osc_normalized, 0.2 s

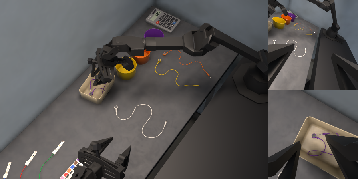R 585 -45 99, 30 37 -88, 76 -65 -1, 44. L 280 176 253, 2 -95 -32, -98 -9 20, 66. Camera -28 506 1198, 34 -45 -82, -80 -60 -1

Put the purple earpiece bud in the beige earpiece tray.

[-0.035, -0.086, 0.241, -0.008, 0.010, -0.007, -0.67, 0.000, 0.000, 0.000, 0.000, 0.000, 0.000, -1.00]
